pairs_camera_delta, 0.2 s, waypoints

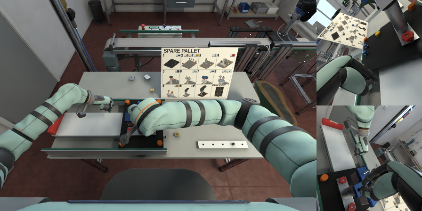R -79 61 522, 0 56 83, -50 -72 49, 4, tips 13 30 104, 20 46 105, 5 47 105. L -248 22 710, 0 56 83, -87 41 -28, 0, tips 13 -37 100, 20 -38 104, 6 -39 104. Base. Head 0 54. Camera 717, 0 -57 -82

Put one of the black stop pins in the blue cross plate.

R: position x=+0 y=+6 z=+8 rotation rx=-0.3 ry=-0.2 rz=-0.7 grip=-4 thumb thumb_x=+0 thumb_y=+7 thumb_z=-3 index index_x=-1 index_y=-2 index_z=-1 middle middle_x=+0 middle_y=-6 middle_z=-3 | L: position x=+0 y=+0 z=+0 rotation rx=+0.0 ry=-0.1 rz=+0.0 thumb thumb_x=-2 thumb_y=+7 thumb_z=+2 index index_x=+2 index_y=-4 index_z=+2 middle middle_x=-2 middle_y=-3 middle_z=+2 | base forward=+0 left=-1 turn_left=+0.0
